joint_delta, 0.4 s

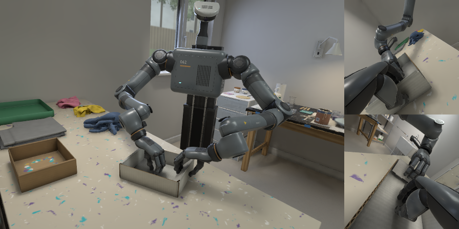R joints 34 34 -46 96 73 -59 -40, 530 -12 21, 3 9 -100, 11 99 10, 15, tips 17 31 123, 25 63 125, 6 63 124, -14 63 121. L joints 27 48 -34 95 104 -62 -67, 520 116 45, 1 -31 -95, -1 95 -31, 27, tips 16 -25 123, 25 -68 124, 6 -69 124, -15 -68 120. Torso joints 693. Base. Camera 1173 293 482, -89 -34 -31, -38 92 7

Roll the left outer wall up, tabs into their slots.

R493492496473510510474513t498487502i500501500m500500500r500500500 L514495481490479496511478t501490498i500506499m500505499r500500500 T499 B500500500
